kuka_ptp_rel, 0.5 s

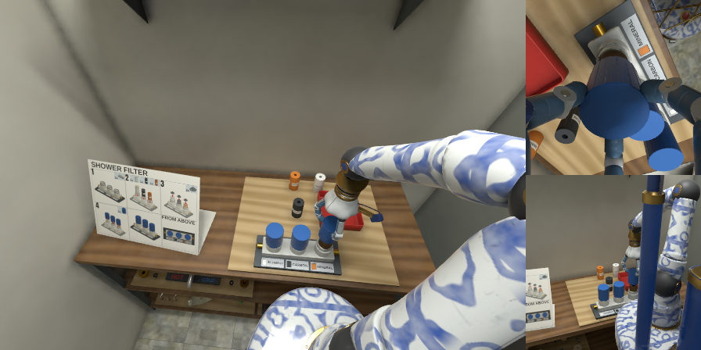R joints 64 20 68 128 -25 47 -98, 394 -21 221, 0 0 -100, -48 88 0, 50, tips 0 -33 147, 30 16 147, -28 17 146. Torso joints 556. Base. Head 5 47. Camera 20 157 820, 68 5 -73, 8 -100 0

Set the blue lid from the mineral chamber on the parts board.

PTP_REL {A1 7.24, A2 -6.94, A3 -2.50, A4 -1.92, A5 9.62, A6 2.16, A7 12.24}
GRIP(35.8)
SET_index({index_x 0.0, index_y 1.7, index_z 0.0})
